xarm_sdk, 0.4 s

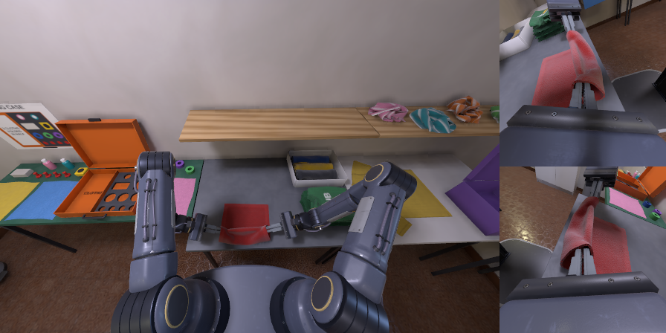R 357 -91 64, -2 87 -49, 90 22 36, 4. L 351 147 64, 2 -87 -49, -91 18 -36, 3. Base. Head 0 48. Camera 52 0 844, 67 0 -74, 0 -100 0
right.set_servo_cartesian([357.3, -91.1, 63.9, 143.5, -52.5, 134.3])
right.set_gripper_position(30)
left.set_servo_cartesian([350.7, 146.6, 64.2, -143.4, -52.7, -131.8])
left.set_gripper_position(27)
base.move(0.0, 0.0, 0.0)
head.move(0.1, 47.9)

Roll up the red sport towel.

right.set_servo_cartesian([340.5, -92.6, 30.8, 160.8, -48.9, 116.2])
right.set_gripper_position(0)
left.set_servo_cartesian([333.6, 146.3, 30.7, -160.9, -49.2, -113.5])
left.set_gripper_position(15)
base.move(0.1, -0.2, 0.0)
head.move(0.3, 47.9)
